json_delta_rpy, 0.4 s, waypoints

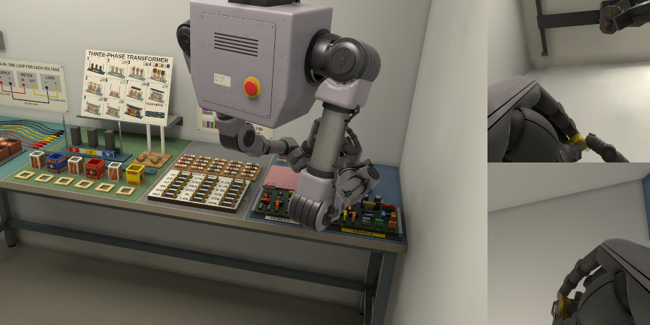R 421 -48 305, 22 68 70, 96 -2 -28, 12, tips 14 28 124, 22 65 126, 5 45 63, -12 43 56, -28 40 51. L 424 -30 308, -10 -93 36, -18 -34 -92, 0, tips 14 -38 123, 21 -54 125, 5 -54 125, -11 -40 61, -27 -38 56. Base. Camera -911 -658 844, 72 55 -42, 61 -79 3

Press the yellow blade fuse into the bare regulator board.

{"right": {"position": {"x": -0.1, "y": -0.5, "z": 0.1}, "grip": 0.12, "thumb": {"thumb_x": 0.0, "thumb_y": -1.1, "thumb_z": 0.0}, "index": {"index_x": 0.0, "index_y": 1.1, "index_z": 0.0}, "middle": {"middle_x": 0.0, "middle_y": 0.1, "middle_z": 0.0}, "ring": {"ring_x": 0.1, "ring_y": 0.0, "ring_z": -0.1}, "little": {"little_x": 0.2, "little_y": 0.1, "little_z": -0.1}}, "left": {"position": {"x": 0.2, "y": 0.6, "z": -0.2}, "thumb": {"thumb_x": 6.8, "thumb_y": -38.8, "thumb_z": -23.2}, "index": {"index_x": -2.0, "index_y": 21.1, "index_z": -10.9}, "middle": {"middle_x": 0.0, "middle_y": 18.9, "middle_z": -11.7}, "ring": {"ring_x": 0.0, "ring_y": -1.0, "ring_z": -4.8}, "little": {"little_x": 0.0, "little_y": -1.0, "little_z": -3.3}}, "base": {"forward": 0.1, "left": 0.1, "turn_left": 0.0}}
